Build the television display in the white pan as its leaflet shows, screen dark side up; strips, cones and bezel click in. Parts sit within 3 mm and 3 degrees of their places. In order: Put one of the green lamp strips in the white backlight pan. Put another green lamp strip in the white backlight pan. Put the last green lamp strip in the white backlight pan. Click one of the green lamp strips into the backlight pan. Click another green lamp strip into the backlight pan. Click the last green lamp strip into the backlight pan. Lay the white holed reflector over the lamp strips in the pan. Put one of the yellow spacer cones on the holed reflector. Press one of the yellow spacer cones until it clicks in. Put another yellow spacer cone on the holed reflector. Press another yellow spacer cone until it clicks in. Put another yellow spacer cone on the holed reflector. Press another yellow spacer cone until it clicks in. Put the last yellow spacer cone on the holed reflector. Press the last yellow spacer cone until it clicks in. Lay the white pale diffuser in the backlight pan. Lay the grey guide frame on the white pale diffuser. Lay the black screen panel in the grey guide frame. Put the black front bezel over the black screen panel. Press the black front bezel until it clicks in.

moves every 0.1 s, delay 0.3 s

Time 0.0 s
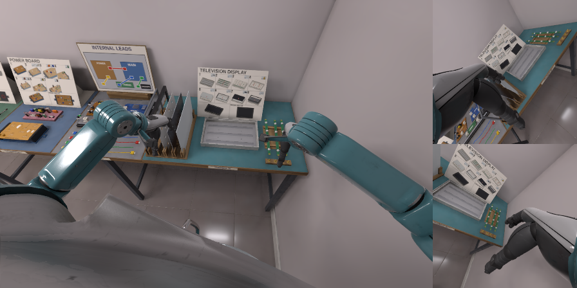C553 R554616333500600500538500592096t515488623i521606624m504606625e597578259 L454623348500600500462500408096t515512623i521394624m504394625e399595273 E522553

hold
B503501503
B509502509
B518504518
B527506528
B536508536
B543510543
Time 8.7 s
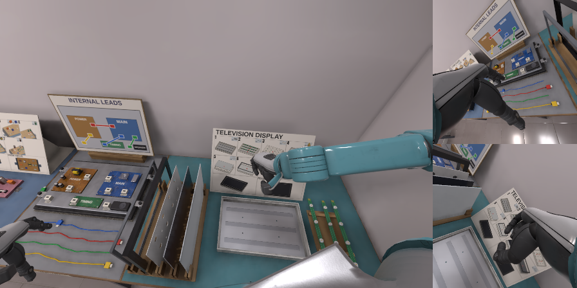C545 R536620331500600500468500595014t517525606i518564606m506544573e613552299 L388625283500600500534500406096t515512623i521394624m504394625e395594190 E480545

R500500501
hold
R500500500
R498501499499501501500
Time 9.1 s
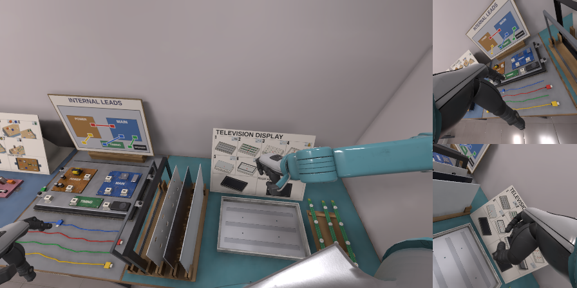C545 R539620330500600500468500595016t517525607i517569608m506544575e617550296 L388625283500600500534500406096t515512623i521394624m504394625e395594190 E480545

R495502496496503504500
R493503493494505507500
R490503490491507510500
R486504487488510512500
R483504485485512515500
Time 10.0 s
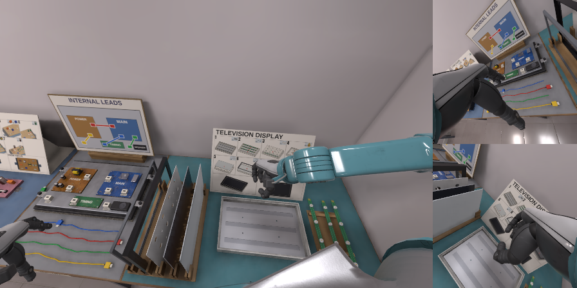C545 R531622324478596482483514597016t517525606i517569608m506544575e616551296 L388625283500600500534500406096t515512623i521394624m504394625e395594190 E480545

R474493482470526522500
R473489484467529523500
R473485488463531523500
R475482492459533523500e500511495
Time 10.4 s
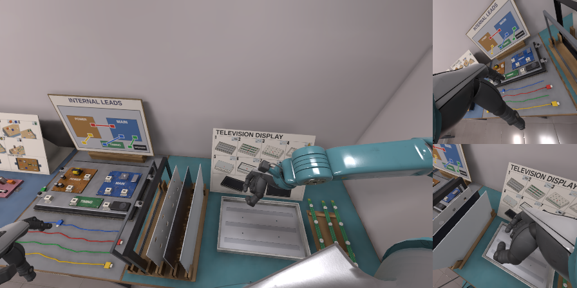C545 R520620315444574464503545589016t517525606i517569608m506544575e616554296 L388625283500600500534500406096t515512623i521394624m504394625e395594190 E480545

R476480497456535523500e500513494
R478478503452536523500e500512495
R481476511448537524500e499512495
R485476519445538526500e500513493
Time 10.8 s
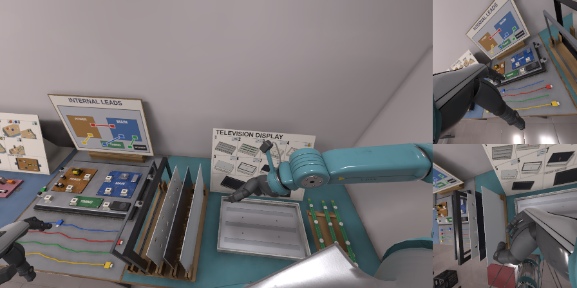C545 R507612310409529471513587547016t517525606i517569608m506544575e615558295 L388625283500600500534500406096t515512623i521394624m504394625e395594190 E480545

R491477527442539528500e500514492
R497479535439540531500e500516491
R506483544438541535500e499517489
R517490551438542539500e499517487
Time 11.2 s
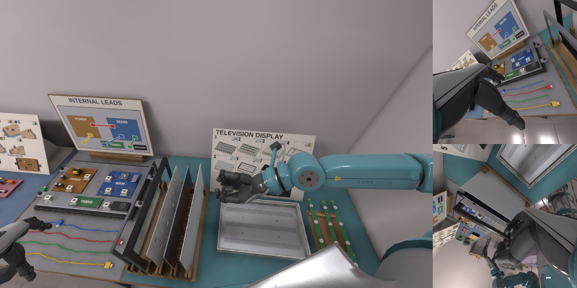C545 R498600316403488522482594472016t517525606i517569608m506544575e615563292 L388626283500600500534500406096t515512623i521394624m504394625e395594190 E480545

R530502556438544541500e499518486
R543513555441546544500
R555526549445548545500 L500500500
R565537539450549545500
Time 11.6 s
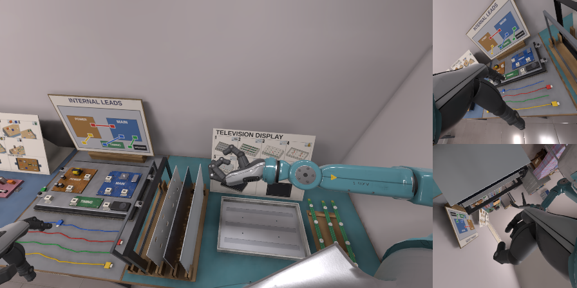C545 R503594337444498583419520445016t517525606i517569608m506544575e615570288 L388626283500600500534500406096t515512623i521394624m504394625e395594190 E480545

R571545527455551544500e500515479
R575551513460553541500e500513480
R576555499466554537500e500512479
R574555485471554532500e500511478
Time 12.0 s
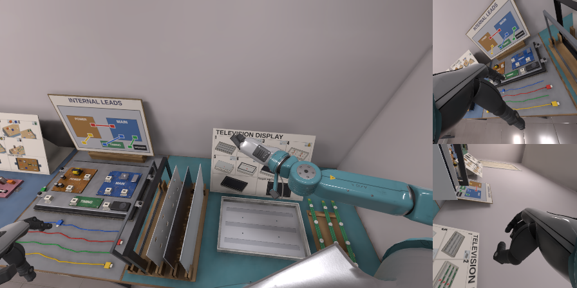C545 R527606358490553584423443527016t517525606i517569608m506544575e615578280 L388626283500600500534500406096t515512623i521394624m504394625e395594190 E480545

R570552472475553527500e500509478
R565547463479552522500e501507479
R558541457482549516500e500506481
R551534453484545512500e500505482
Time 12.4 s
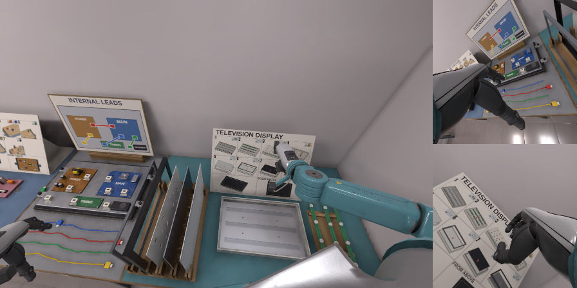C545 R560630358501589546508454588016t517525606i517569608m506544575e616582271 L388626283500600500534500406096t515512623i521394624m504394625e395594190 E480545

R543527452486541508500e500503484
R536521454488536504500e500503486
R529515458490531502500e500502488
R523511463492526501500e500501490
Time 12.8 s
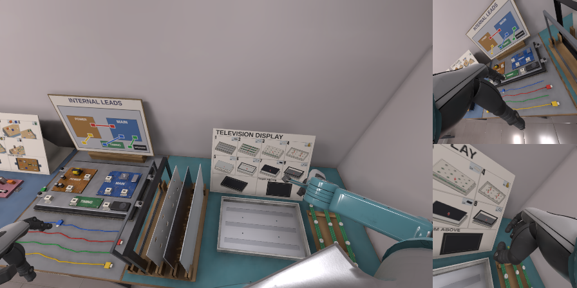C545 R586649338498598519576489564016t517525606i517569608m506544575e616584262 L388626283500600500534500406096t515512623i521394624m504394625e395594190 E480545

R517507470494520499500e500500493
R512504478495514499500e500501495
R507502487496509499500e500501497
R503501494
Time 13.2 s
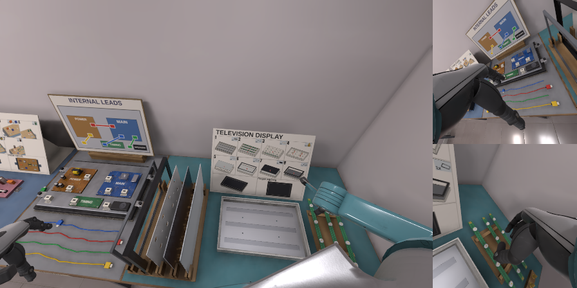C545 R600656319498600505598500521016t517525606i517569608m506544575e617584256 L388626283500600500534500406096t515512623i521394624m504394625e395594190 E480545

hold
R500500500500500500500
hold
hold
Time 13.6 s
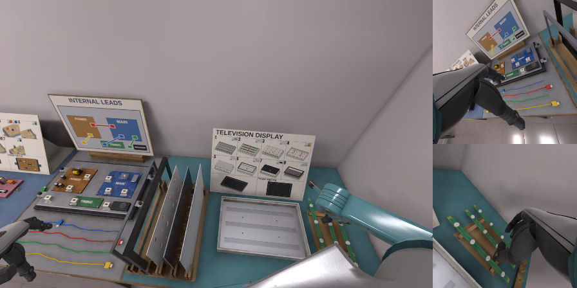C545 R603657312500600500600500506016t517525606i517569608m506544575e617584254 L388626283500600500534500406096t515512623i521394624m504394625e395594190 E480545

R498510500500503499500
R497521500500506498500
R496529501500508497500
R495533501500509496500
R495529501500508496500
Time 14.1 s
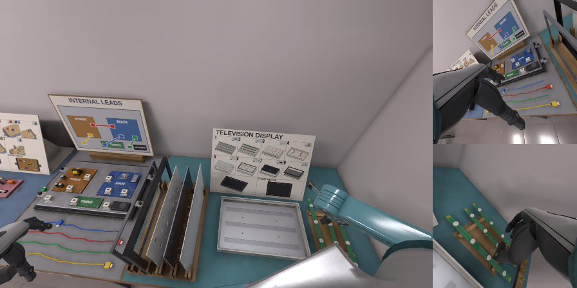C545 R603660312501600500600499503016t517525606i517569608m506544575e616586254 L388626283500600500534500406096t515512623i521394624m504394625e395594190 E480545

R496521500500506497500
R498511500
hold
hold
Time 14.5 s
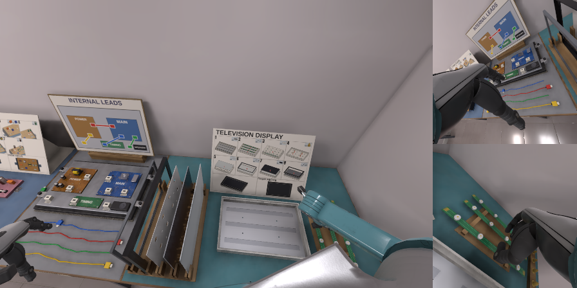C545 R601673312506600499599494491016t517525606i517569608m506544575e606596256 L388626283500600500534500406096t515512623i521394624m504394625e395594190 E480545

hold
R500500500
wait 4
R501500499
hold
hold
hold
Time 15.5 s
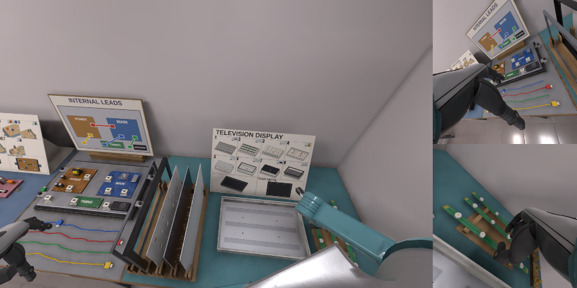C545 R601675312507600499599493489016t517525606i517569608m506544575e603598257 L388626283500600500534500406096t515512623i521394624m504394625e395594190 E480545

R500510500e497502503
R500519500e493505504
R500520500e491507503
R500517500e492506503
R500515499
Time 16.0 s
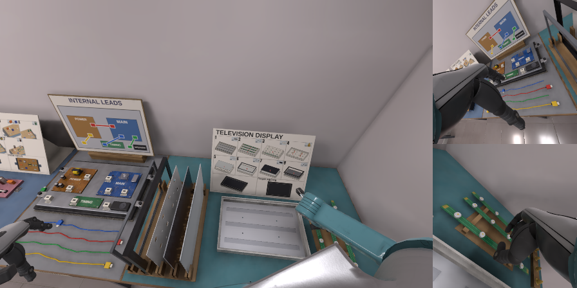C545 R601676312507600499599493490016t517525606i517569608m506544575e603598257 L388626283500600500534500406096t515512623i521394624m504394625e395594190 E480545

R500512500
R500506500
hold
hold
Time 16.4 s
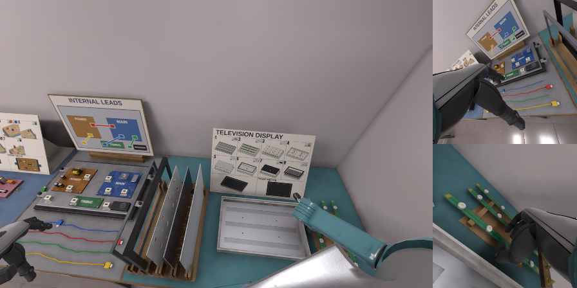C545 R601684312507600499599493489016t517525606i517569608m506544575e600601259 L388626283500600500534500406096t515512623i521394624m504394625e395594190 E480545

R500500500t500503500i500497500
Rt501505500i501495500
hold
Ri501495500
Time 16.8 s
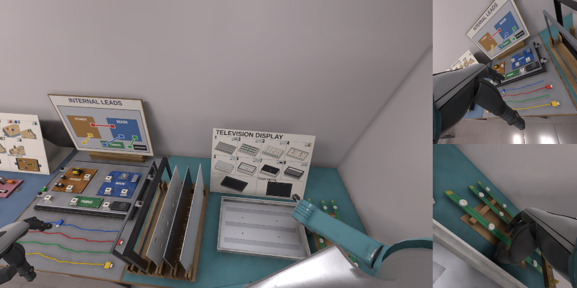C545 R601686312507600499599493489016t517525606i517569608m506544575e599601259 L388626283500600500534500406096t515512623i521394624m504394625e395594190 E480545

Ri500495500
Rt500501500i500495500
Rt500502500i500495500
Rt500503500i501495500
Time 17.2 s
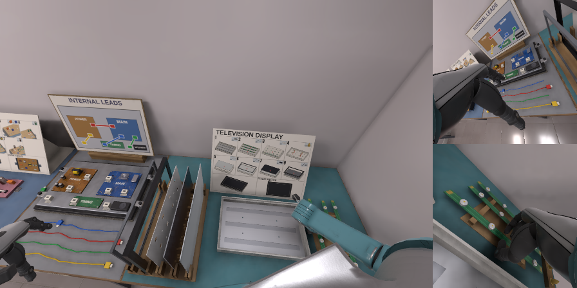C545 R601686312507600499599493489009t518530606i518564608m506544575e599601259 L388626283500600500534500406096t515512623i521394624m504394625e395594190 E480545

Rt500504500i501495500
Rt500500499i500498499m500500499
Rt500502498i500497497m500500497
hold
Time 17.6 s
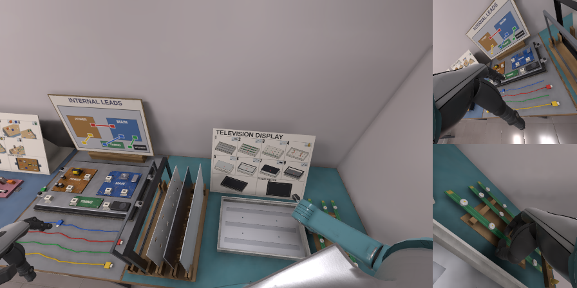C545 R601686312507600499599493489004t518532607i518559609m506544575e599601259 L388626283500600500534500406096t515512623i521394624m504394625e395594190 E480545

Rt501505498i501496498m500500497
Rm500500497
Rt500502500m500500497
Rt500502500m500500497
hold
R500500500
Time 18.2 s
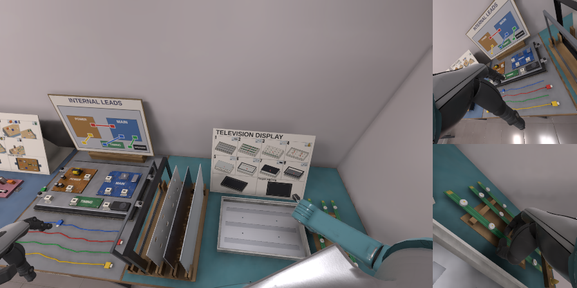C545 R601686312507600499599493489002t518534605i519558608m506544571e599601259 L388626283500600500534500406096t515512623i521394624m504394625e395594190 E480545

R500495500
R500488500
R500480500
R500473501
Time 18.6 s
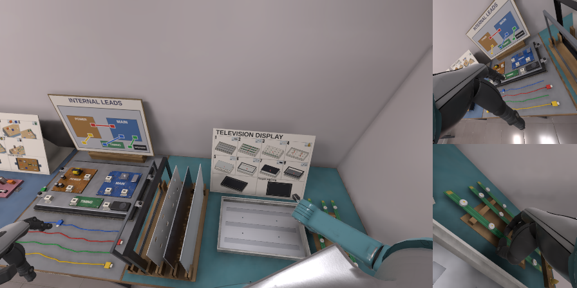C545 R601686312507600499599493489002t518534606i519558608m506544568e599601259 L388626283500600500534500406096t515512623i521394624m504394625e395594190 E480545

R497467501500497500500
R491464504500492500500e517486500
R481475507500484500500e512489505
R474488509500478500500
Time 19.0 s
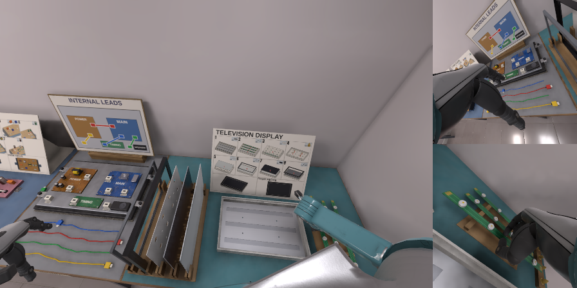C545 R601679312507600499599493489002t518534606i519557608m506544568e603599257 L388626283500600500534500406096t515512623i521394624m504394625e395594190 E480545

R471496511500474500500
R471498511500473500500
R471498511500473500500
R471497511500473500500
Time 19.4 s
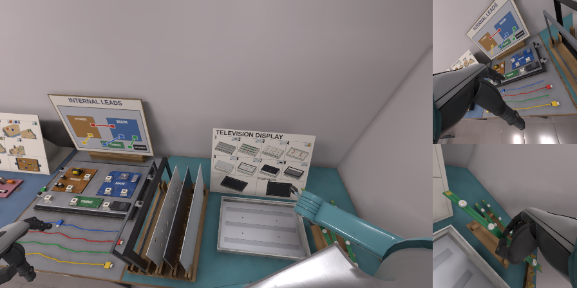C545 R595667314507600501600493507002t518534606i519557608m506544568e608594258 L388626283500600500534500406096t515512623i521394624m504394625e395594190 E480545

R472498510500473500500e504494510
R472498510500474501500e504493511
R472498510500473501500e504494510
R472498510500473501500e503495510
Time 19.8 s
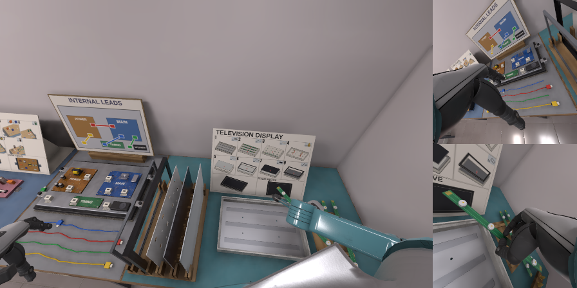C545 R581666320507600504586492550002t518533606i519557608m506544568e608593261 L388626283500600500534500406096t515512623i521394624m504394625e395594190 E480545

R471498510500473500500e502495510
R470498511500474500500
R471505510500476501500
R471513508500478501500
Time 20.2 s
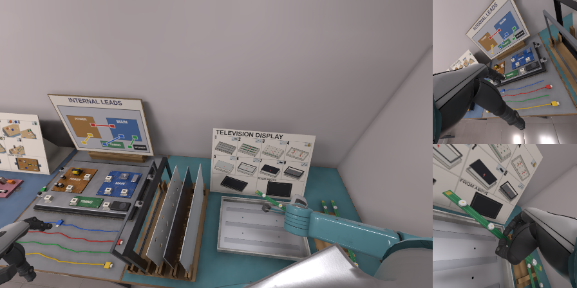C545 R569665324505600506559493580002t518533606i519557608m506544568e610591266 L388625283500600500534500406096t515512623i521394624m504394625e395594190 E480545

R473524504500482501500
R476531501500487501500
R481528500500492500500
R487520500500495500500
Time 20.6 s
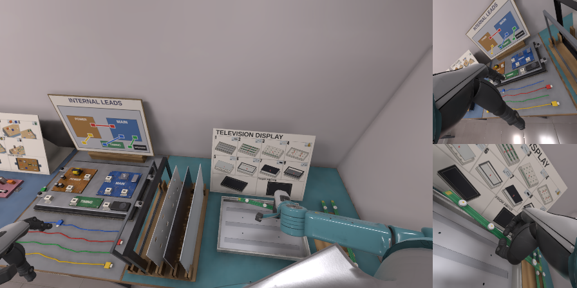C545 R556667328502600507526493596002t518533606i519557608m506544568e608591270 L388626283500600500534500406096t515512623i521394624m504394625e395594190 E480545

R494511499500497501500
hold
hold
R500500500
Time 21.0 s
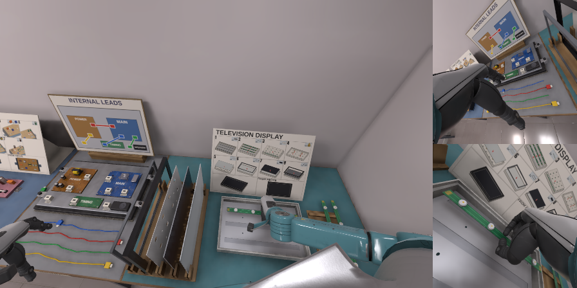C545 R547679329501600507512493599002t518533606i519557608m506544568e601598269 L388626283500600500534500406096t515512623i521394624m504394625e395594190 E480545

hold
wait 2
R500507502
R500514503
R500514502500501500500e493505502
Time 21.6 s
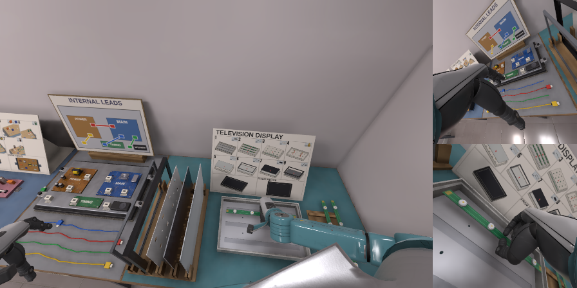C545 R547680329501600507511493599002t518533606i519557608m506544568e601598269 L388626283500600500534500406096t515512623i521394624m504394625e395594190 E480545

R501511501
R501510500
R500508500i500497499
R500504501t500501500i500499500
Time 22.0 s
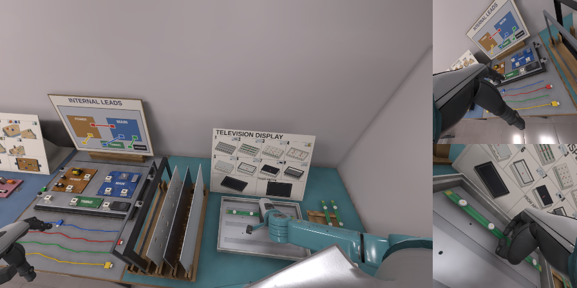C545 R547684329501600507512493599002t518533606i519557608m506544568e598600270 L388626283500600500534500406096t515512623i521394624m504394625e395594190 E480545

R500501501t500499500i500501500
Rt500498500
Rt500497501i500502500
Rt500496501i500503500
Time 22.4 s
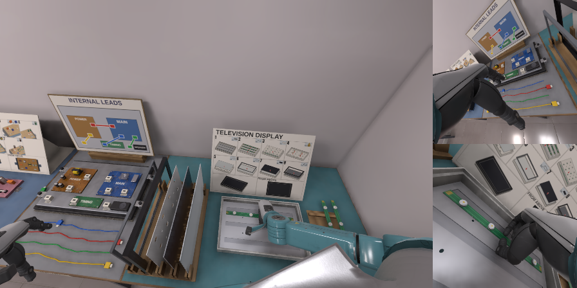C545 R547687330500600507512493599002t518534606i518557608m506544568e597601270 L388625283500600500534500406096t515512623i521394624m504394625e395594190 E480545

Rt500493502i499508500m500500501
Rt500492502m500500504
Rt500493501i499504500m500500505
Rt499495501
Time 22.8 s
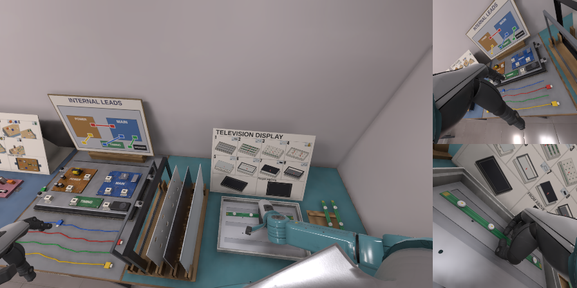C545 R547687330501600507512493599004t518532606i519559608m506544568e597601270 L388626283500600500534500406096t515512623i521394624m504394625e395594190 E480545

Rm500500503
hold
hold
R501494499t499494501i499503500
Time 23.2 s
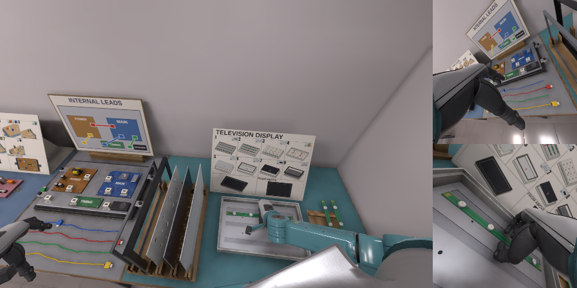C545 R547687330500600507512493599013t518527606i518566608m506543572e597601270 L388626283500600500534500406096t515512623i521394624m504394625e395594190 E480545

R501484499
R501471500t500499500i500503500
R502464499500501500500t501503500
R513464496500509500500t501504499e519484501
R527469492500517500500
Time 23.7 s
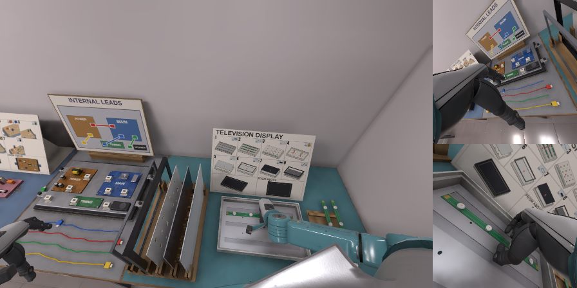C545 R547685330501600507512493599018t517523607i517567608m506543574e598599270 L388626283500600500534500406096t515512623i521394624m504394625e395594190 E480545

R536482489500524500500
R541493488500528499500t500501500
R543498488500529499500
R542499488500530500500e506496490
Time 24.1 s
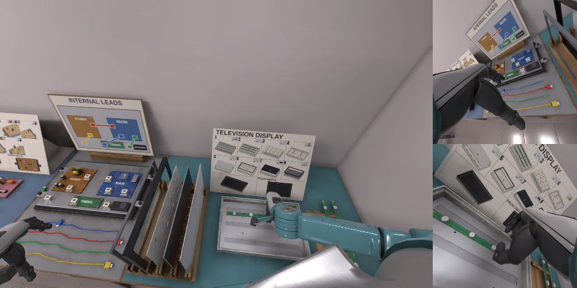C545 R553669328501600507525493597017t517524606i517569608m506543574e607593269 L388626283500600500534500406096t515512623i521394624m504394625e395594190 E480545

R541500488500530500500
R541500488499529499500
R541499487499529499500
R541499488500530499500
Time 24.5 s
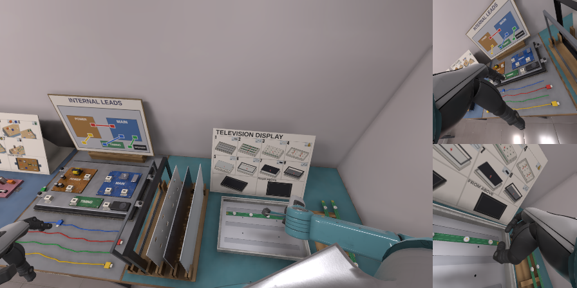C545 R571666323504600506562493578016t517525606i517569608m506543574e610591264 L388626283500600500534500406096t515512623i521394624m504394625e395594190 E480545

R541499488500530499500
R541499488500529500500e505495494
R542499488500529500500
R542500489499528499500
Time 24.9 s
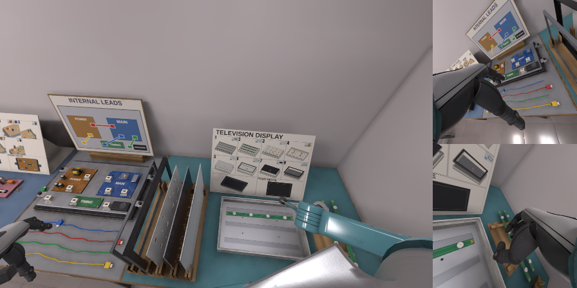C545 R589666317506600503590493543016t517525606i517569608m506543574e612589259 L388626283500600500534500406096t515512623i521394624m504394625e395594190 E480545

R535508490499523499500
R527517492500517499500
R515522496500509500500
R505520499
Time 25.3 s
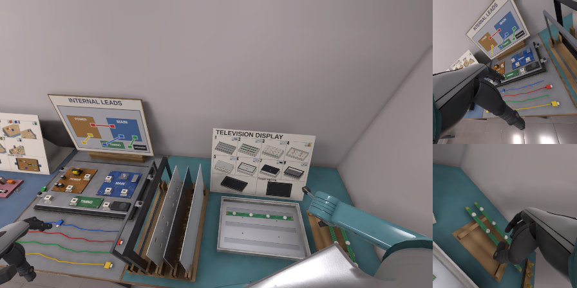C545 R605666312506600501600494506016t517525606i517569608m506543574e614588256 L388626283500600500534500406096t515512623i521394624m504394625e395594190 E480545

R500512500
hold
hold
hold
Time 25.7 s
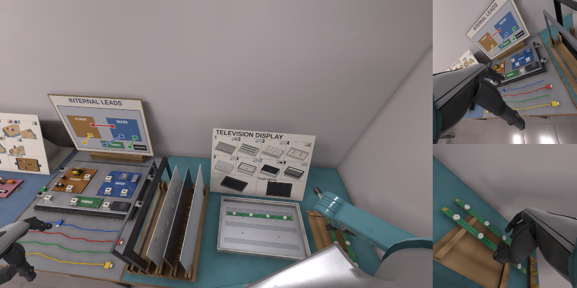C545 R614674309506600499599494485016t517525606i517569608m506543574e611591256 L388626283500600500534500406096t515512623i521394624m504394625e395594190 E480545

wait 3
R499510500
R499519501
R499520501
R500517501
